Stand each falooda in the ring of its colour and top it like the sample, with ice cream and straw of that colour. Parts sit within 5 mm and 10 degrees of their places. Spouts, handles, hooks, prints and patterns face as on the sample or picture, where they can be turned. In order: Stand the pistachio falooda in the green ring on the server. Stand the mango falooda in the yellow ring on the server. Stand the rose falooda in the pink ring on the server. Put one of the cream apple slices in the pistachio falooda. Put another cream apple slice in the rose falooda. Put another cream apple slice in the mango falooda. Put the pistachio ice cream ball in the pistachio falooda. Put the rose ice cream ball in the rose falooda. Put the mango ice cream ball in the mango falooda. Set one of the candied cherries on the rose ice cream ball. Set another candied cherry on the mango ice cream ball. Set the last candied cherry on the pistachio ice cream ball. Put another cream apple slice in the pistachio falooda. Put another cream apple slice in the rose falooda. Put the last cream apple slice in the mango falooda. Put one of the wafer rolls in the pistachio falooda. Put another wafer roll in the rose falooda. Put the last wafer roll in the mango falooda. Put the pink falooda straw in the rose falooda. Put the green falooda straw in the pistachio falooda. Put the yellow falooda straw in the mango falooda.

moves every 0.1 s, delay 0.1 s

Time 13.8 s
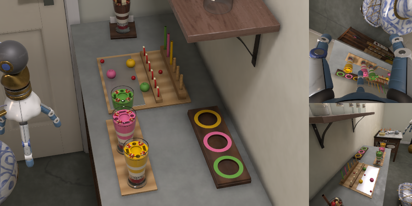C542 R420729469500600499481501598142t500418647i571541647m429541647e339671480

hold
R501500501
R505500505499503499500
R511502511497507498500e507497514
R518505518497511498500e513495523
R524511524497515498500e521495526
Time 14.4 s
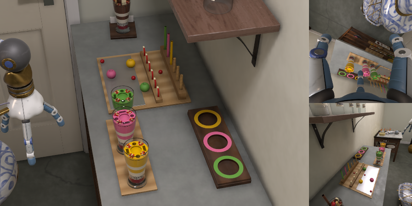C542 R423729471502600497486503599142t500418647i571541647m429541647e341670482

R528519526498517499500e526497524
R529527526500518500500e531499520
R529531524502518500500e532501514
R525531521504517500500
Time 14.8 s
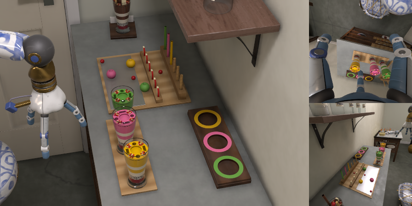C542 R435737482502600493511506599142t500418647i571541647m429541647e352669493

R519527517505514500500
R513520512504510500500
R506511506503505500500e509501497
hold
